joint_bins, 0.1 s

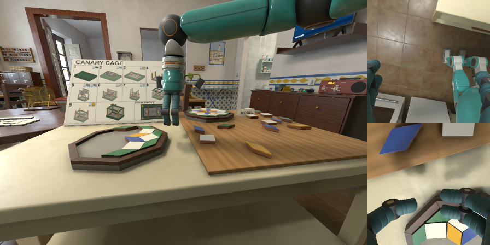R joints 114 56 -81 94 95 -82 -95, 546 -122 45, 1 1 -100, -92 39 0, 27, tips 0 -23 130, 12 22 131, -12 22 131. L joints 146 119 -77 131 -53 113 -40, 289 357 269, 0 -1 -100, 0 -100 1, 126, tips 0 75 145, 12 -74 147, -12 -74 147. Torso joints 366. Base. Head -19 16. Camera 181 -30 155, 91 -31 -27, -32 -95 0

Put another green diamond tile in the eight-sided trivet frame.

125 139 128 131 129 129 119 55 128 128 128 128 128 128 128 128 128 128 128 128 128 128 128 128 255 128 128 128 128 128 128 128 128 128 128 128 128 128 128 128
